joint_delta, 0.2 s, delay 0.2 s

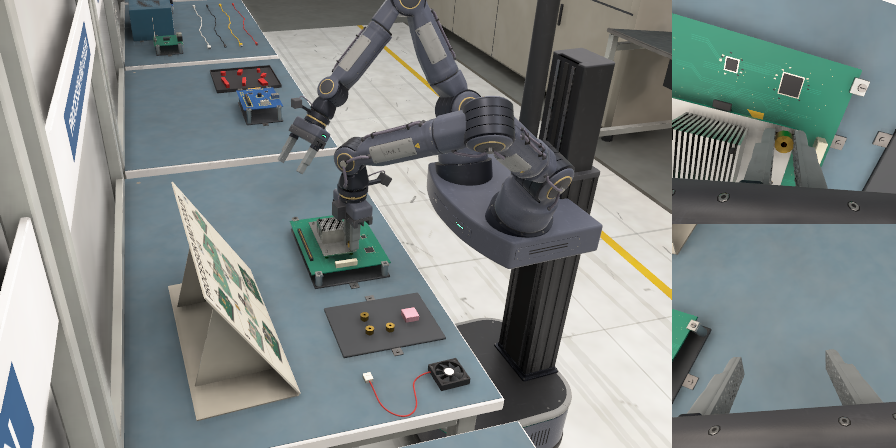R joints 0 23 -12 112 44 10 103, 544 -237 116, 60 22 -77, 34 -94 0, 78. L joints 12 47 37 93 -52 65 -126, 500 122 69, 0 0 -100, -12 99 0, 17. Torso joints 523. Base. Camera 957 1341 908, -28 -81 -52, -95 32 0

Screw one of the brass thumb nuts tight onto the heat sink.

L512508517497489509394483 B500500500
